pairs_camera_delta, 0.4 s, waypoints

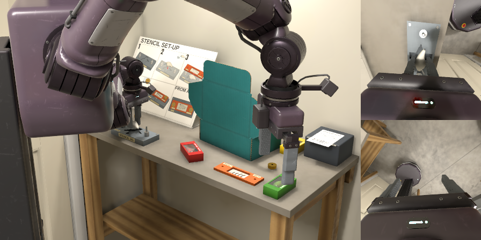R 177 79 942, 1 93 38, 19 37 -91, 110. L -168 11 1823, 0 92 38, -67 29 -69, 28. Base. Camera 753, -1 -93 -38

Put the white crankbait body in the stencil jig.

R: position x=+0 y=+0 z=+0 | L: position x=+5 y=+13 z=+1 rotation rx=-0.1 ry=-2.2 rz=-1.2 grip=-6 | base forward=+0 left=+0 turn_left=+0.0
